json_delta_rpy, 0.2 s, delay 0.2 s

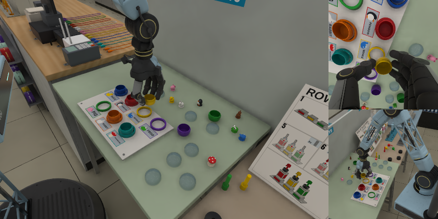R 606 19 79, 3 1 -100, 86 51 4, 41, tips 0 -31 175, 30 25 177, 0 32 178, -30 28 178. Base. Camera 381 -567 548, 35 67 -65, 90 -44 2

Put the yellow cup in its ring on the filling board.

{"arm": {"position": {"x": -3.3, "y": -0.8, "z": -4.7}, "grip": 0.17}}
